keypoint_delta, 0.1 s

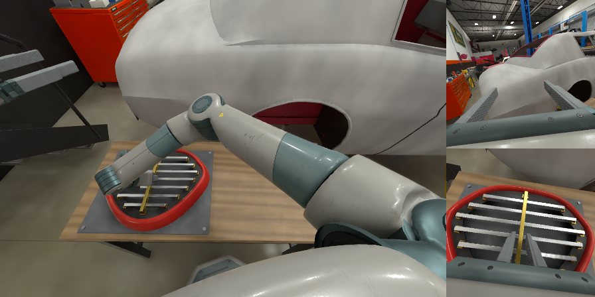R -317 656 368, 1 86 51, 100 0 -1, 28. L -428 187 435, 43 7 90, 90 1 -43, 128. Base. Camera 732, 0 77 63, 100 0 0

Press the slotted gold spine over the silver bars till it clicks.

R505460498 L500500500 B500500500
